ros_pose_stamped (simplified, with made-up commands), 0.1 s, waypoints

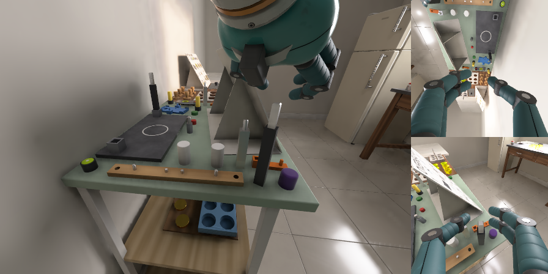R 381 -204 203, 51 -69 -51, -80 -60 2, 32, tips 0 -25 146, 12 24 147, -12 24 147. L 576 -2 532, 38 -18 -91, 42 91 0, 28, tips 0 23 145, 12 -22 147, -12 -22 147. Base. Head -18 28. Camera 192 -28 238, 84 -27 -47, -31 -95 0
right_pose: {position: {x: 0.3808, y: -0.2042, z: 0.2033}, orientation: {x: 0.779, y: -0.382, z: 0.442, w: 0.228}}
right_gripper: {position: 0.0319}
right_thumb: {thumb_x: 0.0000, thumb_y: -0.0251, thumb_z: 0.1457}
right_index: {index_x: 0.0115, index_y: 0.0238, index_z: 0.1467}
right_middle: {middle_x: -0.0115, middle_y: 0.0238, middle_z: 0.1467}
left_pose: {position: {x: 0.5757, y: -0.0023, z: 0.5323}, orientation: {x: 0.211, y: 0.953, z: -0.048, w: 0.211}}
left_gripper: {position: 0.0282}
left_thumb: {thumb_x: 0.0000, thumb_y: 0.0231, thumb_z: 0.1454}
left_index: {index_x: 0.0115, index_y: -0.0222, index_z: 0.1467}
left_middle: {middle_x: -0.0115, middle_y: -0.0222, middle_z: 0.1467}
base: {forward: 0.0000, left: 0.0000, turn_left: 0.000}
head: {pan: -0.313, tilt: 0.488}

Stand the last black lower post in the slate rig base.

right_pose: {position: {x: 0.3813, y: -0.2053, z: 0.1618}, orientation: {x: 0.779, y: -0.382, z: 0.441, w: 0.228}}
right_gripper: {position: 0.0311}
right_thumb: {thumb_x: 0.0000, thumb_y: -0.0248, thumb_z: 0.1458}
right_index: {index_x: 0.0115, index_y: 0.0239, index_z: 0.1470}
right_middle: {middle_x: -0.0115, middle_y: 0.0239, middle_z: 0.1470}
left_pose: {position: {x: 0.5755, y: -0.0027, z: 0.5326}, orientation: {x: 0.211, y: 0.953, z: -0.045, w: 0.212}}
left_gripper: {position: 0.0279}
left_thumb: {thumb_x: 0.0000, thumb_y: 0.0227, thumb_z: 0.1454}
left_index: {index_x: 0.0115, index_y: -0.0223, index_z: 0.1466}
left_middle: {middle_x: -0.0115, middle_y: -0.0221, middle_z: 0.1466}
head: {pan: -0.314, tilt: 0.475}
